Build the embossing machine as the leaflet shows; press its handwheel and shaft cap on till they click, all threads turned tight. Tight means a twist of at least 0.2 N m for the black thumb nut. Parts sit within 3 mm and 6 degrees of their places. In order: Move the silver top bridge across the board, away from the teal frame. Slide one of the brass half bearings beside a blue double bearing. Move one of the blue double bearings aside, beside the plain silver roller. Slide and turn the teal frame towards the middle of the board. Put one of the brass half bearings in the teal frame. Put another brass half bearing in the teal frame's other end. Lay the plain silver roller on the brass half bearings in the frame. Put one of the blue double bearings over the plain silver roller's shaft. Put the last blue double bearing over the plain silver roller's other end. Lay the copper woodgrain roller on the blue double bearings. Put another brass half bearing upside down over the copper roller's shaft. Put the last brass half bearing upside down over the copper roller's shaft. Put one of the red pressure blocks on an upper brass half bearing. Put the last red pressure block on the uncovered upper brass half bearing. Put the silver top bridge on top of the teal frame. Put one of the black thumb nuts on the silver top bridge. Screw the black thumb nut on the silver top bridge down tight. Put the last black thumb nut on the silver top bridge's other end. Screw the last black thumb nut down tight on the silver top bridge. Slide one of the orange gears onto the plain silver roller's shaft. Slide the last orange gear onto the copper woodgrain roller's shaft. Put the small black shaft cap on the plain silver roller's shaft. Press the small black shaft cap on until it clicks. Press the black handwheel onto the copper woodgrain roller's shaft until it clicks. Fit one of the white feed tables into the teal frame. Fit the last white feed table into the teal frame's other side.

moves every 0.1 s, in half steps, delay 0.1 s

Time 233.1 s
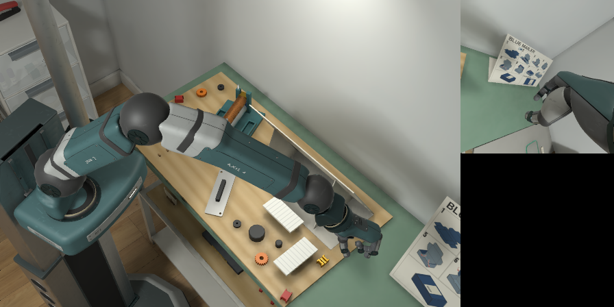C552 R567777389499599487600499490017t515525624i515570626m506543574e460690418

B500500439
B500500445
R500500500 B500500451
B500500458
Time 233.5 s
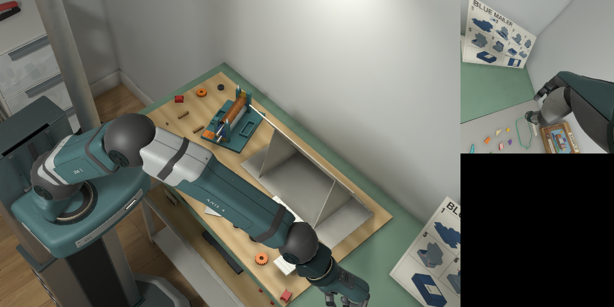C552 R555777358497599487596499473017t515525624i515570626m506543574e455690406

R500498502 B500500465
B500500472
B500500479
R500500500 B500500487
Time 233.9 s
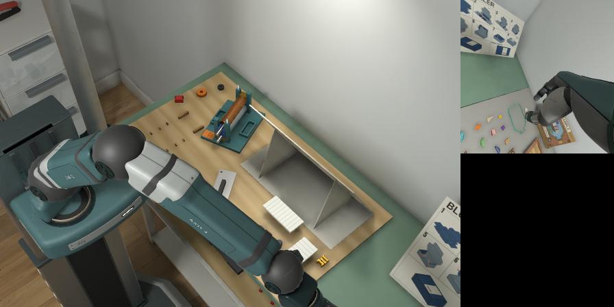C552 R547776343496599487593499464017t515525624i515570626m506543574e451690399

R500500502 B500500494
B506500499
R500500500 B518500500
B533500501
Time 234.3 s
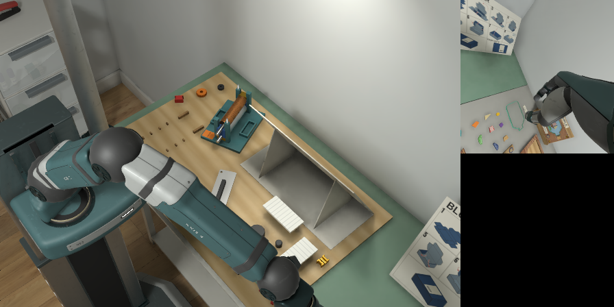C552 R546776340496599487593499462017t515525624i515570626m506543574e450690397

B546500500
B555500500
B561500500
B563500501
